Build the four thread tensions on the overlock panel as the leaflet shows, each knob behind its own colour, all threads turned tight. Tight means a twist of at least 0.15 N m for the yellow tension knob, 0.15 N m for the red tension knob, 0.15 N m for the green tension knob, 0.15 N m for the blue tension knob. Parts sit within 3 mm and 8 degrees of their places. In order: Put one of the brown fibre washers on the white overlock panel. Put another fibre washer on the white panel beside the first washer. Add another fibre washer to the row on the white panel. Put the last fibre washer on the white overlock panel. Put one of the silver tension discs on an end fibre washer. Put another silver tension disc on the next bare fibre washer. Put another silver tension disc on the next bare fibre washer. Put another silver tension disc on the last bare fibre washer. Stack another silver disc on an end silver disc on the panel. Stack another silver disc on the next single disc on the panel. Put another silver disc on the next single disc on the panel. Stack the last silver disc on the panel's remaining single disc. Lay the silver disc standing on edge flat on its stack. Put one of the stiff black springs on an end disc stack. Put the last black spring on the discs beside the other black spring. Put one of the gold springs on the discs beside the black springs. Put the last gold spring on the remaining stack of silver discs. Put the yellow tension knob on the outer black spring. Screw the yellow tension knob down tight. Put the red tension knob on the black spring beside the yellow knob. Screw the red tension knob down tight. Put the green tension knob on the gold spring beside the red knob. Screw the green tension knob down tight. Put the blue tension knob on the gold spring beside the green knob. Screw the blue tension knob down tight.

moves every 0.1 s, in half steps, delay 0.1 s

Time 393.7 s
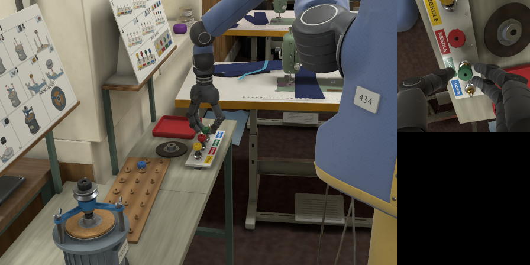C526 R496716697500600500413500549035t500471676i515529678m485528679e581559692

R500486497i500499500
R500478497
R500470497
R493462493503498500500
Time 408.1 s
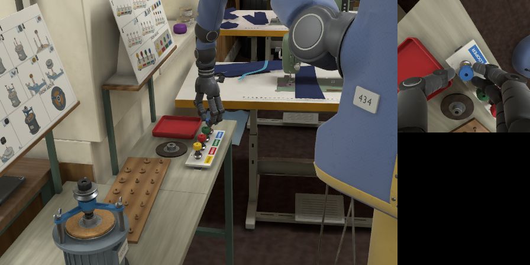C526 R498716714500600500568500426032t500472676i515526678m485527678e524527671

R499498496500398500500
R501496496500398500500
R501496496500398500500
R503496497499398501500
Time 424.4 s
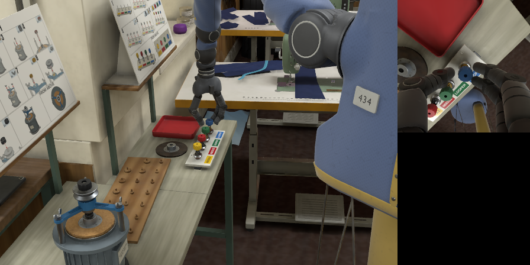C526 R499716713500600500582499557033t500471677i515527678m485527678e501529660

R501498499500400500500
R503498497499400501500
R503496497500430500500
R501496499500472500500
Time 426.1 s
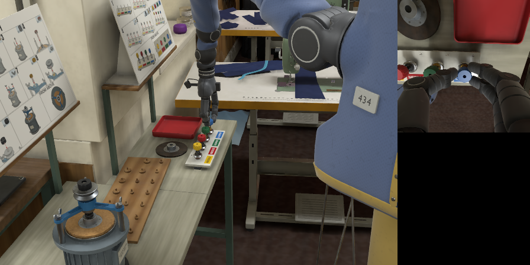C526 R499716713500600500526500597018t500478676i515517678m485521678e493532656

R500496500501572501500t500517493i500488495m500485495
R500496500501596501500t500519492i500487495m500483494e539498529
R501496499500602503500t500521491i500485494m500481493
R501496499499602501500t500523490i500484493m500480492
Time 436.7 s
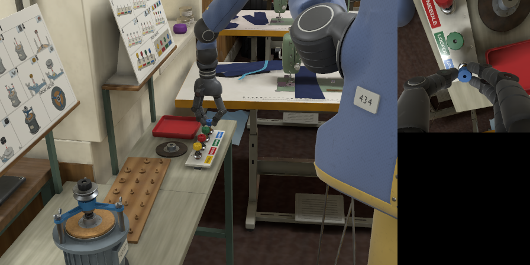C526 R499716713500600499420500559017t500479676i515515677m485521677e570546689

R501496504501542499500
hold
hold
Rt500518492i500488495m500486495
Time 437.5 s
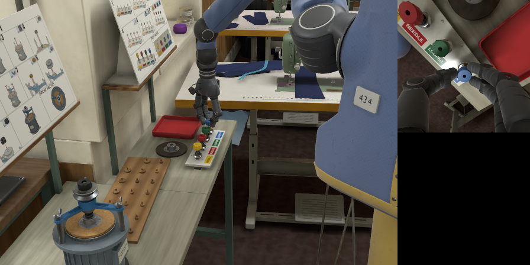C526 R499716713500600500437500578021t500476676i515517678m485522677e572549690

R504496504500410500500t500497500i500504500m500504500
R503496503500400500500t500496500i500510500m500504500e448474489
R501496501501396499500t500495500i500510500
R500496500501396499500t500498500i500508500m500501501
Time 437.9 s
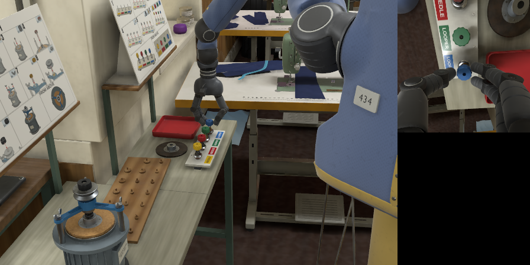C526 R500716714500600500403500526030t500472676i515524678m485526677e566543688

R499496499500398500500i500502500
R497496500500398500500i500499500
R499496499500400500500
R500496500500400500500
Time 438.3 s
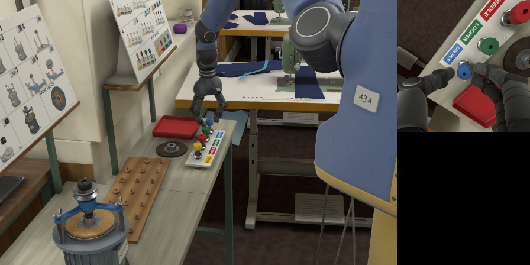C526 R499716714500600500414500449034t500471676i515528678m485527678e553535683

R499496499500398500500
R497496497500398500500e438494482
R497496497500400500500
R500498497500400500500
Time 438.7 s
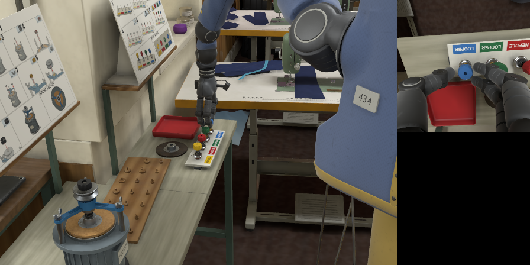C526 R499716714500600500474500403034t500471676i515528678m485527678e540530678

R500498497500400500500
R499496496500400500500
R499496496500400500500e444506479
R499496496500400500500
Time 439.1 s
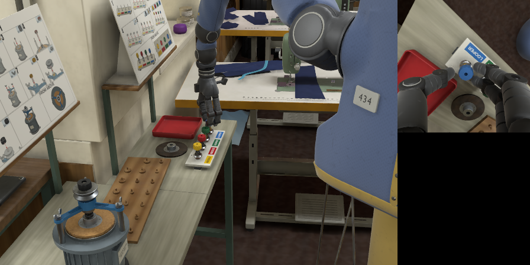C526 R498716714500600500550500413034t500471676i515528678m485527678e527528673

R499498496500398500500
R500496497500398500500
R500498497500400500500e449514482
R501498496500400500500
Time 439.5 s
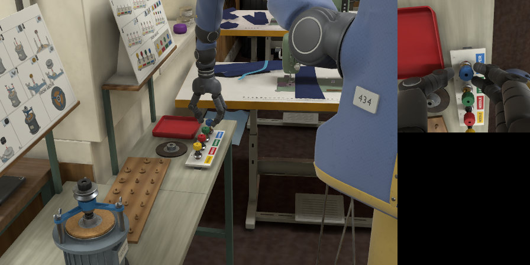C526 R498716714500600500596500474034t500471676i515528678m485527678e514527667

R503496497500400500500
R503496497500400500500
R501498496500400500500
R501498496500400500500e458522485
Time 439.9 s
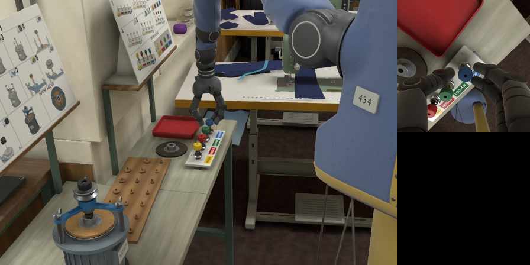C526 R498716713500600500587500549034t500471676i515528678m485527678e504529662

R503496497499398499500
R504496499499400499500
R501498499500430500500
R501498499499472501500
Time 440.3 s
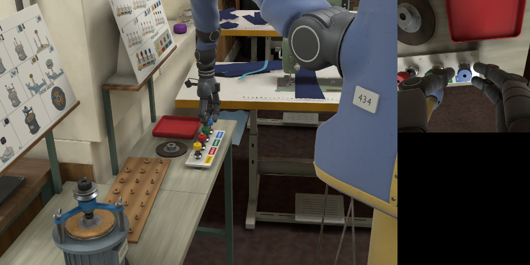C526 R499716713500600501527499596034t500471676i515528678m485527678e493532656

hold
Rt500501500i500499500m500498500
Rt500505500i500496500m500494500
hold
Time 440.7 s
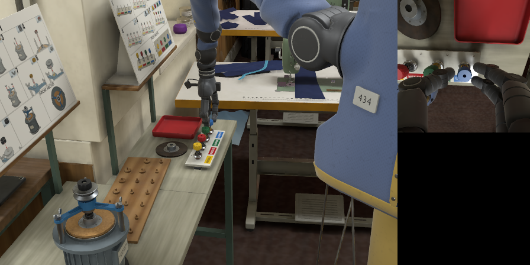C526 R499716713500600500525500597032t500472676i515527678m485526678e493532656

Rt500504500i500496500m500494499
Rt500504500i500496500m500499499
Rt500499500i500496500
Rt500499500i500496500
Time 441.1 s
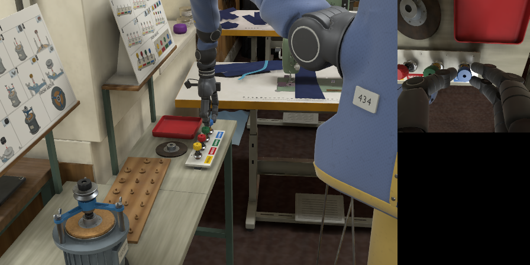C526 R499716713500600500525500597024t500476677i515521678m485523678e493532656

Ri500496500
Ri500496500m500500501
Ri500496500
Rt500501500i500499500m500499500
Rt500508497i500495498m500494497
Rt500512496i500493497m500491497
R501498499501530501500i500492497m500492497
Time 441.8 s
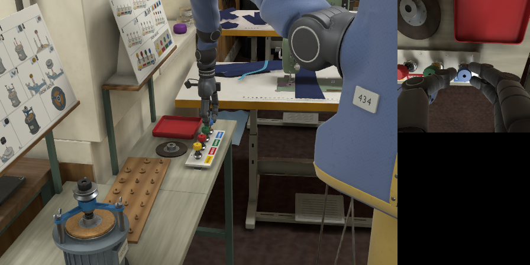C526 R499716713500600500525500597021t500476676i515518678m485522678e493532656

R499496499501572501500t500512496i500491497m500490497e529498522
R499496499500594500500t500515495i500489496m500488496
R500496500500598500500t500517493i500487495m500486495
R499496499500600500500t500519491i500484493m500483493
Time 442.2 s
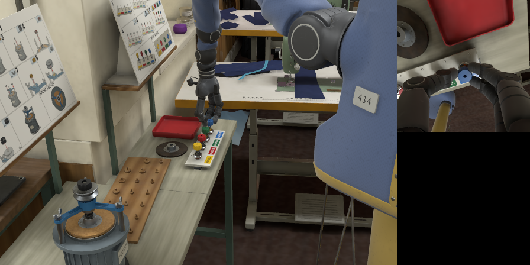C526 R499716713500600500565500576019t500478676i515517678m485522678e498530659

R499496499501600501500t500520491i500483493m500482493e545500529
R500496497501600501500
R500496497500600500500
R497496497500600500500
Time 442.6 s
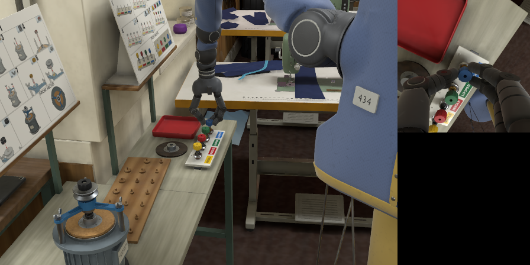C526 R499717714500600500600500509018t500479675i515517677m485522678e509528664

R497496497501602501500
R497496497501602501500e553510532
R497496497500602503500
R496496499500604503500
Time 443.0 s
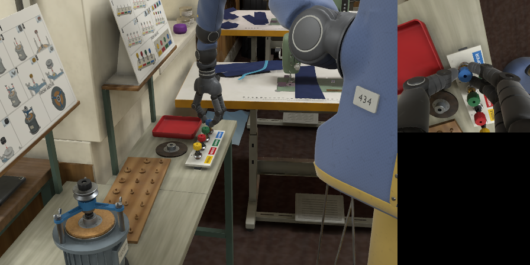C526 R499717714500600500570500429018t500479675i515517677m485522678e524528671

R494496497501604501500
R494496497501604501500
R493496498501604501500
R494496500500604500500e555526530
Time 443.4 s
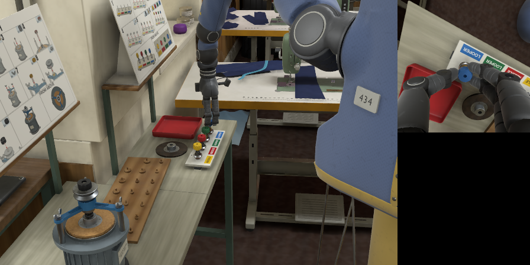C526 R500717714500600500508500400018t500479675i515517677m485521677e533529675

R494496500501604501500
R494496500501604501500
R493496501501604501500
R493496501503604500500
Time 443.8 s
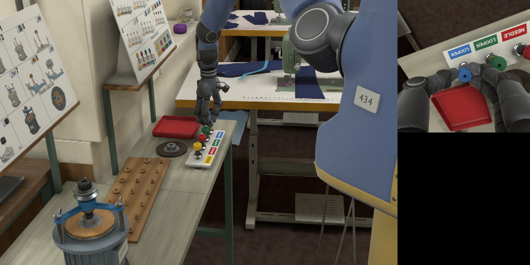C526 R500717714500600499434500425018t500479675i515517677m485521677e547532681

R494496503503606500500
R496496504501600501500
R497496503501584501500
R499496504503574500500e534536517
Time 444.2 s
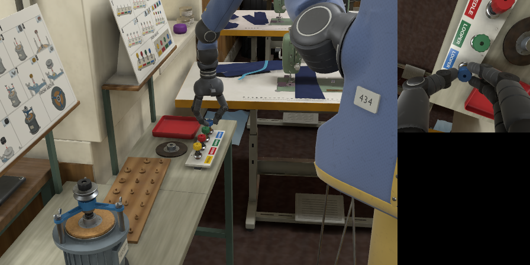C526 R500717713500600500400500494017t500478675i515516677m485520677e559538685

R499496504501568499500
R499496504500568500500
R499496504501570501500
R501496504503570500500t500521491i500488495
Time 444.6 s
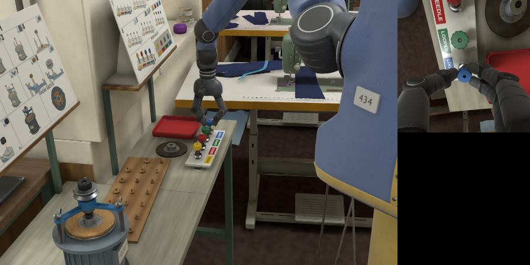C526 R499717713500600499414500552016t500478675i515514676m485520677e569546689

R503496506501570499500
R504496504501560499500
R504494504501532499500
hold
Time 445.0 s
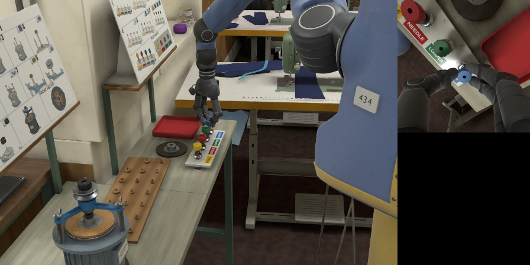C526 R499717713500600500445500584016t500479675i515513676m485521677e574550690

hold
Rt500513495i500494497m500489496
Rt500502500i500499500m500498500
Rt500499500i500501500m500501500
Rt500498500i500503500m500502500
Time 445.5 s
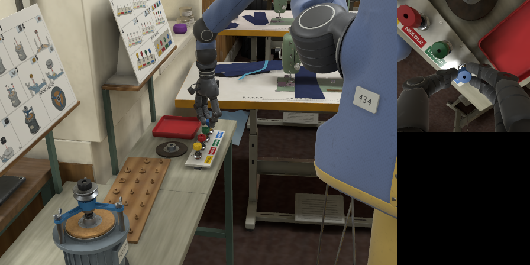C526 R499716713500600500446500584018t500477676i515513677m485522678e574550690

R507496504t500497500i500504500m500503500
Rt500495500i500509501m500505500
Rt500495500i500515501
Rt500498500i500516501m500502500
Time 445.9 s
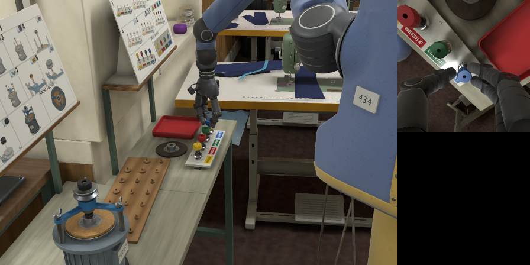C526 R499716713500600500447500585029t500472676i515521677m485527678e574550690

Rt500499500i500511501
Ri500502501
R497486497i500498501
R499462496
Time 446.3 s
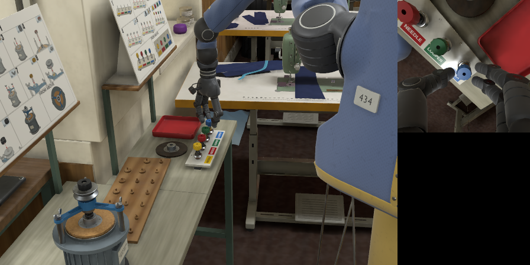C526 R500716714500600500447500585035t500471676i515530678m485527678e574550690

R504438496i500498500
R517424495
R533424491
R545430486
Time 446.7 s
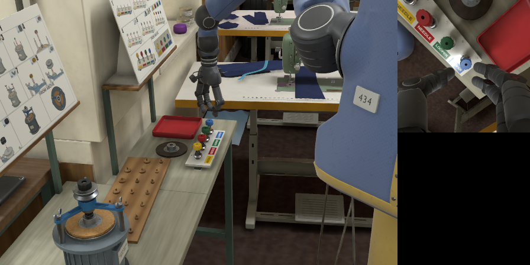C526 R502703713500600501447500585034t500471676i515528678m485527678e579542687

R548440487
R540456489
R528468492500502500500e516476487
R523474492e482452479
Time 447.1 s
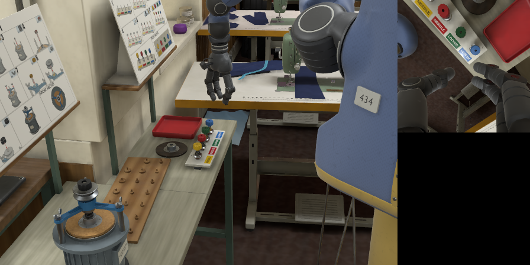C526 R512691711500600501447499585034t500471676i515528678m485527678e589532682

R523474492e455432468
R521474490e448436467
R513482493e465466481
Re484494498
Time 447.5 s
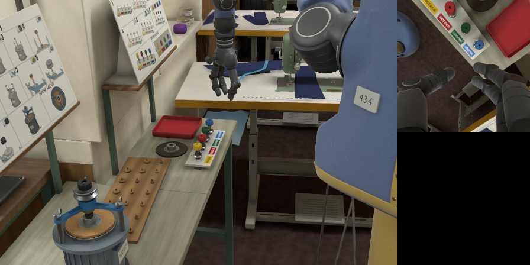C526 R516686709500600501447499585034t500471676i515528678m485527678e583516673

hold
hold
hold
hold
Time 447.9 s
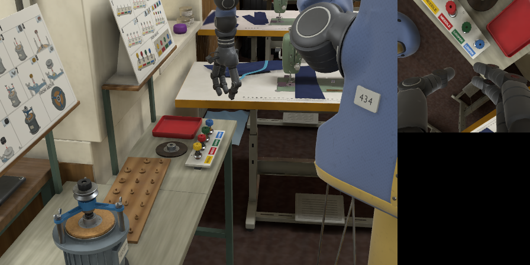C526 R517687710500600500447500585034t500471676i515528678m485527678e583516674

R501494496
Re487502501
hold
hold
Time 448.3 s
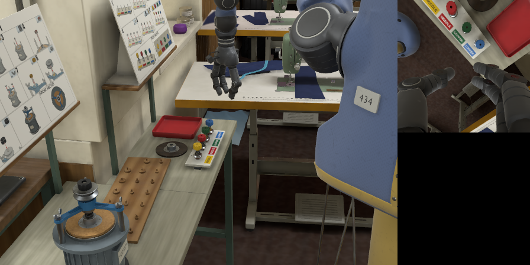C526 R517686709500600500447500585034t500471676i515528678m485527678e582515673

hold
hold
hold
R500496497
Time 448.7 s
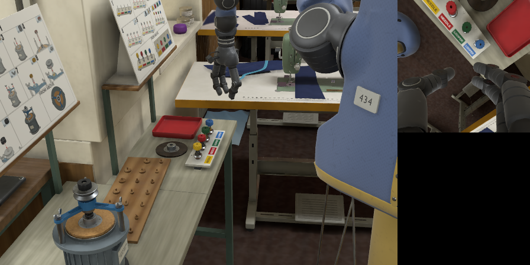C526 R517686710500600500447500585034t500471676i515528678m485527678e582515673

hold
hold
hold
hold
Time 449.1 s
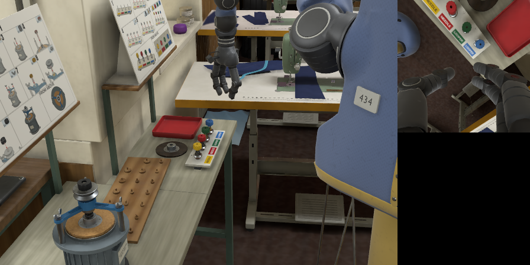C526 R517686710500600500447500585034t500471676i515528678m485527678e582515673

done
